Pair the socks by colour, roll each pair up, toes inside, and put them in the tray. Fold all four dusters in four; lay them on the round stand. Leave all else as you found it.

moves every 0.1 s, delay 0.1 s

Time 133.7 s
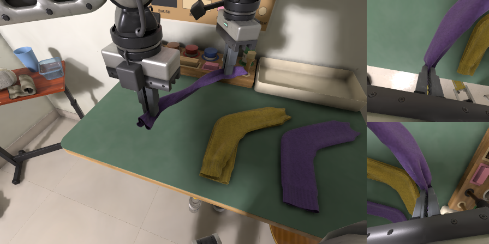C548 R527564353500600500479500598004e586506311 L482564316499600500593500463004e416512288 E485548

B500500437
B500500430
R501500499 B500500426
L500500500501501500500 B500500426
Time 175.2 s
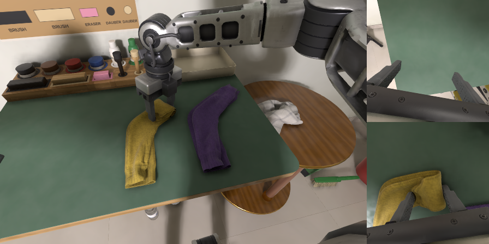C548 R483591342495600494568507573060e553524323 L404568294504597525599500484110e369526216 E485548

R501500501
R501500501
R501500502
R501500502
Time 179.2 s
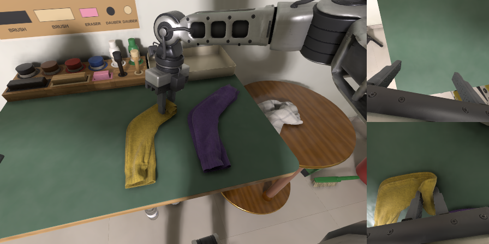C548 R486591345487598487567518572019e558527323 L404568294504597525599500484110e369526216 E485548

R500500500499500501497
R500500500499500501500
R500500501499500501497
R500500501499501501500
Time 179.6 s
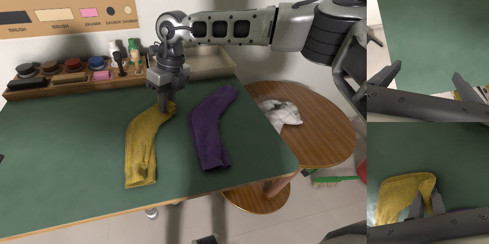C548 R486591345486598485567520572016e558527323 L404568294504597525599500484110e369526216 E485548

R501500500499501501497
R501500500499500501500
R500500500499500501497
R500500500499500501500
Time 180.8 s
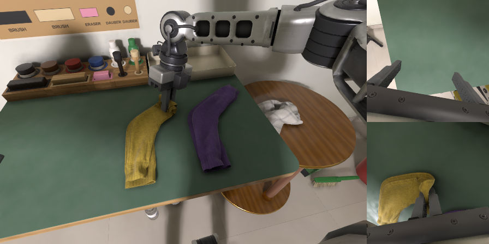C548 R486590346483597482567525570007e559528323 L404568294504597525599500484110e369526216 E485548

R499498500503500497500
R499496500505500495500
R500496500507500494500
R500495500508499493500
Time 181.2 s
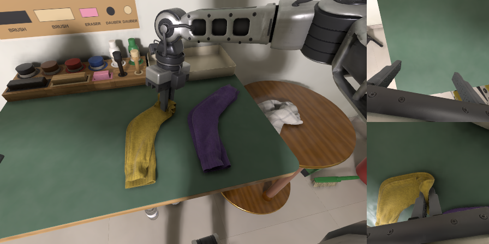C548 R486589346488599488568517572007e558526323 L404568294504597525599500484110e369526216 E485548

R499495500507499493500
R499496500507500493500
R499498500508500493500
R499498500509500493500
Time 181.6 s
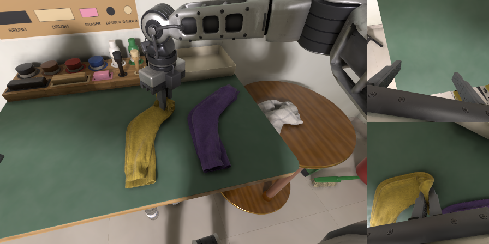C548 R485588346499600499568502573007e554522323 L404568294504597525599500484110e369526216 E485548

R499498500508500492500
R499498499508500492500
R499498499508501493500
R499498499508500493500
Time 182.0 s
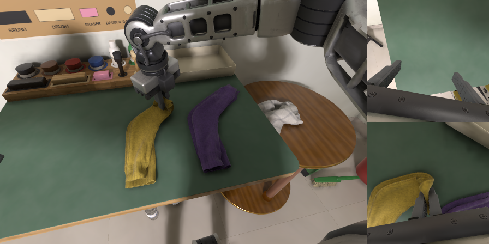C548 R485587346510599511567485572007e549518323 L404568294504597525599500484110e369526216 E485548

R499498499508500492500
R499498499508500492500
R499498499508500493500
R499498499508500493500
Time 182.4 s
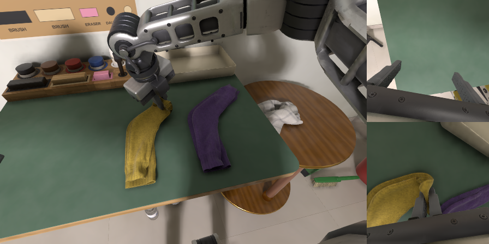C548 R485586345521595522565469570007e543516322 L404568294504597525599500484110e369526217 E485548

R499498499508500492500
R499499499508500492500
R499499499508500493500e483494495
R499499499508500493500
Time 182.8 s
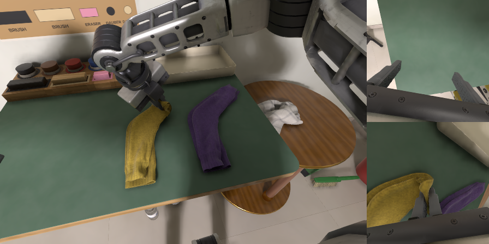C548 R484585345531589533561454565007e536514320 L404568294504597525599500484110e369526216 E485548

R499499499508500493500
R499500499508500492500
R499501499508500492500
R498501499508500493500
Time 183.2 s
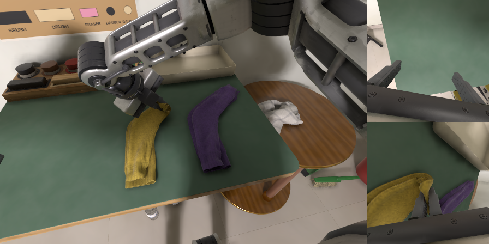C548 R484585344541580544555440559007e529512318 L404568294504597525599500484110e369526216 E485548

R499502500508500493500
R499502499508500493500
R499502499508500492500
R498502499508500493500
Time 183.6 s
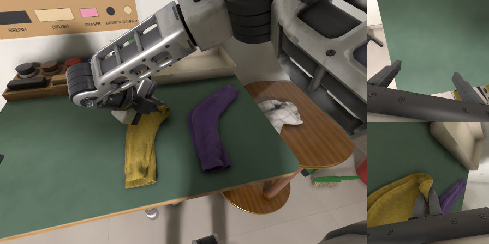C548 R483586344549570552548429551007e521514316 L404568294504597525599500484110e369526216 E485548

R499502499507500494500
R499502499506500495500
R499502499505500496500
hold
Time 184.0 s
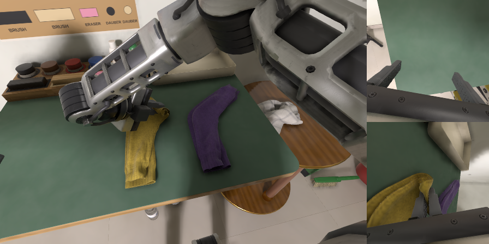C548 R482587344554560559541420544007e515516313 L404568294504597525599500484110e369526216 E485548

hold
hold
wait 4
R499499499500500499500
R499499497500501498500
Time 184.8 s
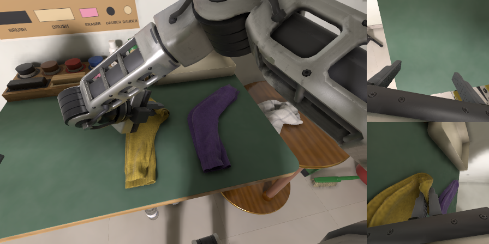C548 R482587343555559559540419543007e514517312 L404568294504597525599500484110e369526216 E485548

R498499496501501498500
R498499497
hold
R499500500
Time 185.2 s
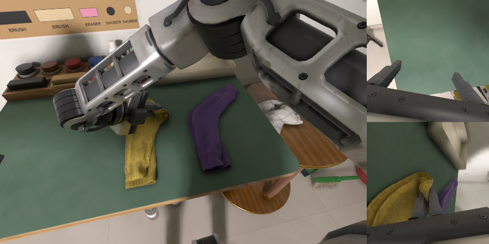C548 R482586342556557559539418542007e512517311 L404568294504597525599500484110e369526216 E485548

hold
hold
hold
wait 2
R499498500500500500517
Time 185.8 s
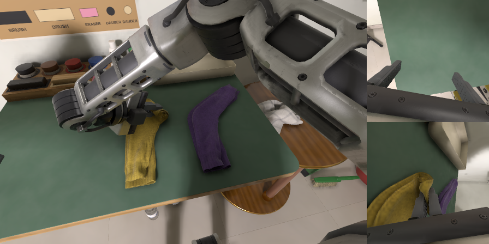C548 R481586342556557559539418542007e512517311 L404568294504597525599500484110e369526216 E485548

R498497501
R495497502
R492499504
R491500506
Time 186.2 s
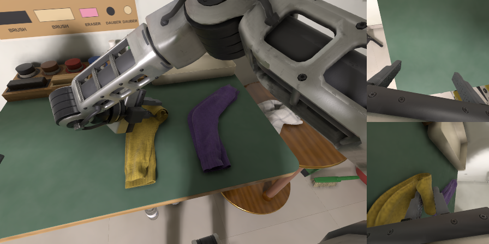C548 R480585343556558559539418542024e511517311 L404568294504597525599500484110e369526216 E485548

R492500507501499500500
R492500507
R492500507
R492500508
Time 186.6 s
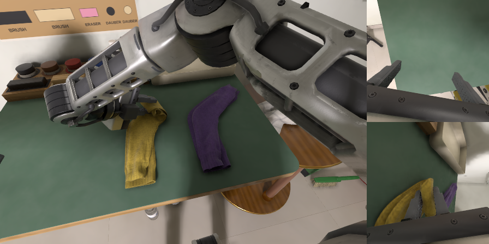C548 R476585346556557560539418542024e509519309 L404568294504597525599500484110e369526217 E485548

R493500509
R493500509
R494500508
R495500506e498509500
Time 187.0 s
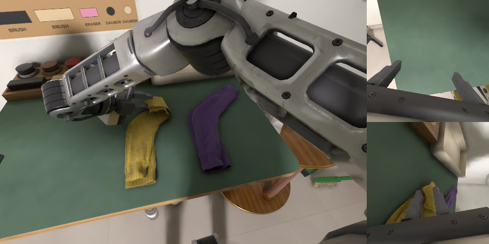C548 R473585349556557560539418542024e506521308 L404568294504597525599500484110e369526216 E485548

R496500504500500500500e499510501
hold
hold
R500500500
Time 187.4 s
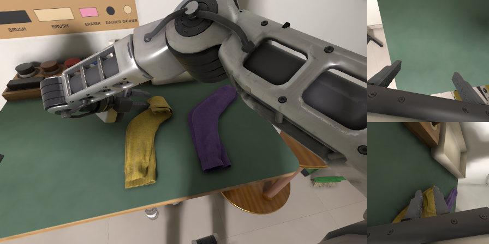C548 R472585351556557560539418542024e506524308 L404568294504597525599500484110e369526216 E485548

hold
R499499500500500500527
R496496497499500501500
R493493494497500503500
R490490490495500504500
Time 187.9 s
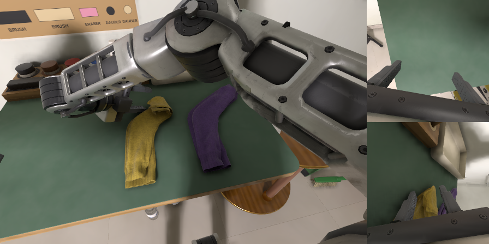C548 R471584351556558560539418542051e506523308 L404568294504597525599500484110e369526216 E485548

R490487489494500505500
R494488491493500507500
R500490494491501508500
R503491496491501509500
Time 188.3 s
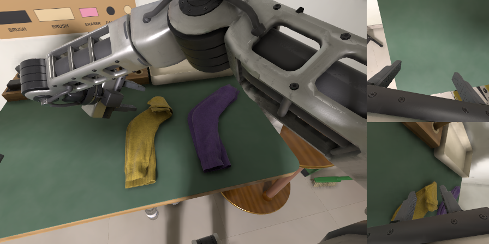C548 R468580346551567554546426549051e507519309 L404568294504597525599500484110e369526217 E485548

R503492497491500509500
R503494497491500508500
R504495498491500508500
R504496498491500508500
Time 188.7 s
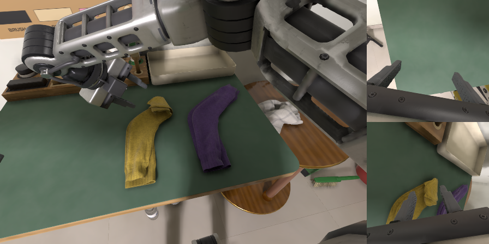C548 R469576345541580544555440558051e516515313 L404568294504597525599500484110e369526217 E485548

R504497498491500508500
R504499498491500508500
R504500498491500508500
R505501498491500508500
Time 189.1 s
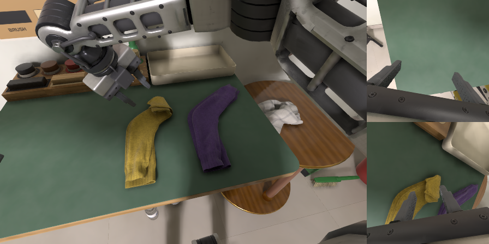C548 R470575344531589533561455565051e524514317 L404568294504597525599500484110e369526217 E485548

R505502498491500508500
R505502499491500508500
R506502499491500508500
R507501499491500508500
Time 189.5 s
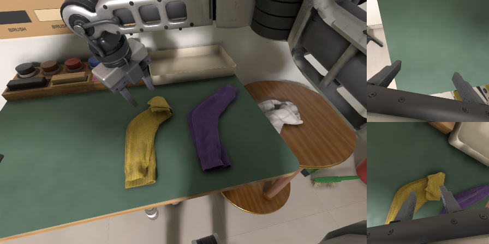C548 R473575343519596520566472570051e533515320 L404568294504597525599500484110e369526216 E485548

R507502499491500508500
R507502499491500508500
R507502500492500509500
R508502500492500508500
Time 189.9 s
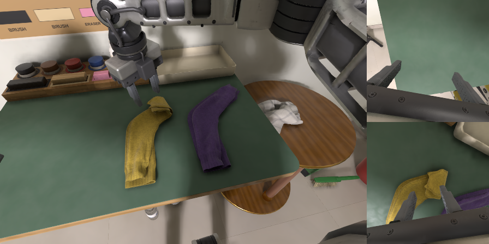C548 R476576343505600505568492573051e544519322 L404568294504597525599500484110e369526216 E485548

R507503500492500507500
R506503500493500506500
R504502500495500504500
R502500500
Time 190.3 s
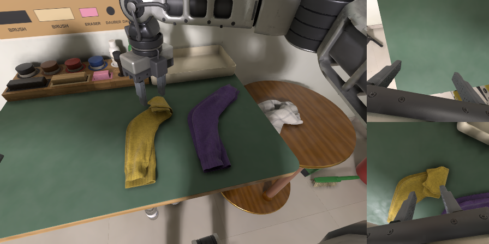C548 R479577343496600496568506573051e550521323 L404568294504597525599500484110e369526216 E485548

hold
hold
R497501497500500500494
R493501494
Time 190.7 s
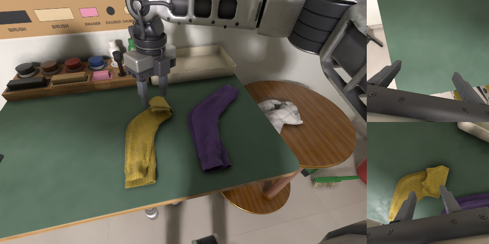C548 R479577343494600494568509573051e551522323 L404568294504597525599500484110e369526216 E485548

R489501490
R486501487501500499500
R485502486
R485504486501500499500
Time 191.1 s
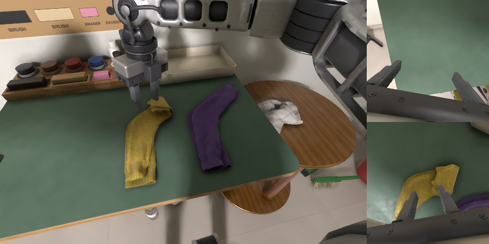C548 R474578338495600494568508573045e547522323 L404568294504597525599500484110e369526217 E485548

R486508487501500499500
R488511489501501499500
R493516493
R497518498501500500500
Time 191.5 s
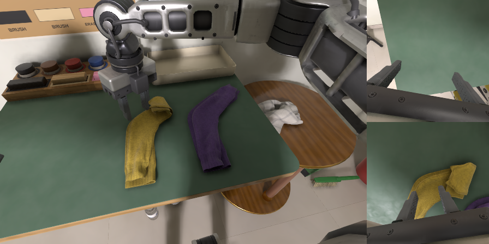C548 R468582333496600496569506572045e542523323 L404568294504597525599500484110e369526217 E485548

R499516500
R500512500
hold
hold
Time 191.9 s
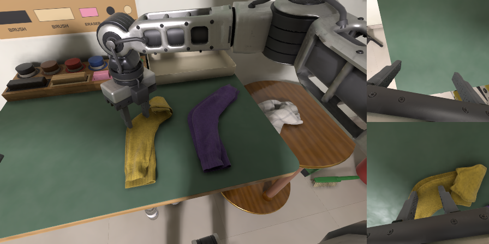C548 R468588332496600496569505573045e541526323 L404568294504597525599500484110e369526217 E485548

R500500500
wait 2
R502500502
R505500504
R508500507
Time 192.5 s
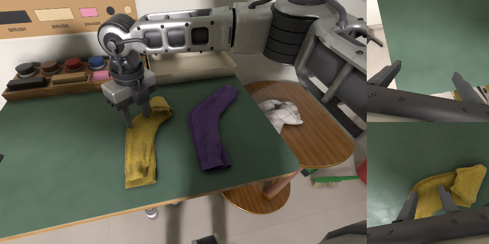C548 R468588333496600497569505573045e541526323 L404568294504597525599500484110e369526217 E485548

R509500509
R511500510
R511501510
R511501510
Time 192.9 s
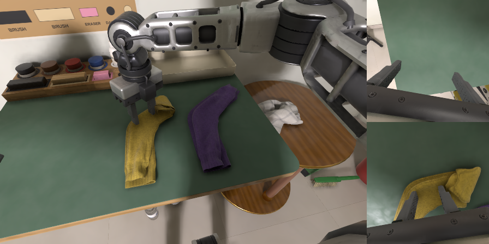C548 R472588336496600496569505573045e544526323 L404568294504597525599500484110e369526216 E485548

R511501511
R512500511
R512500511
R511500510
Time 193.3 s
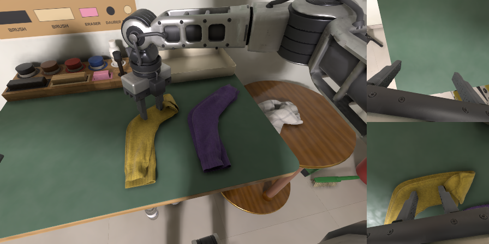C548 R478588342496600496569505573045e549527323 L404568294504597525599500484110e369526216 E485548

R511500510
R511500511
R511500511
R512500510
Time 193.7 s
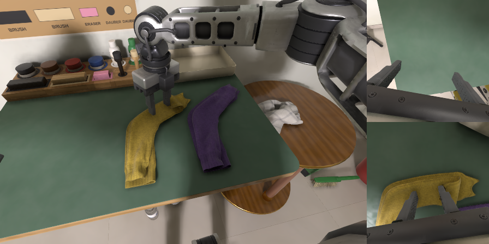C548 R482588346496600496569505573045e552527323 L404568294504597525599500484110e369526217 E485548

R512500510
R511500511
R511501511
R511501510
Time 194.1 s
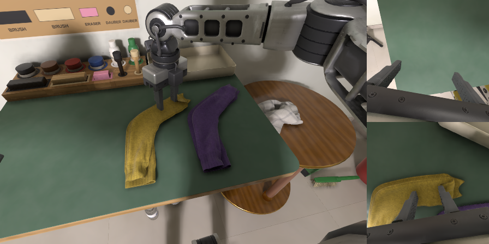C548 R488588351496600496569505573045e556527323 L404568294504597525599500484110e369526216 E485548

R511500510
R511500511
R511499511499499500500
R510497509499499501500
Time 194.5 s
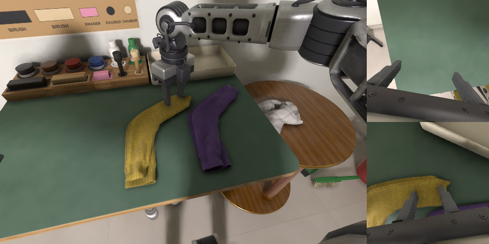C548 R493589355496600496568505573045e558527323 L404568294504597525599500484110e369526217 E485548

R508495508498500502500
R505494506
R503495504499500501500
R501496501
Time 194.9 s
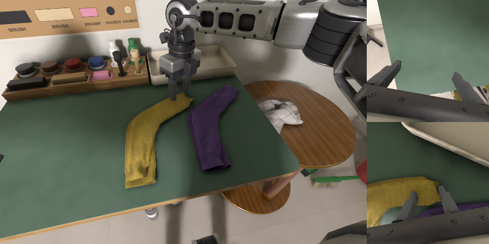C548 R496587358494600494568508573045e559527323 L404568294504597525599500484110e369526216 E485548

hold
R500500500
hold
R500501500500500500485
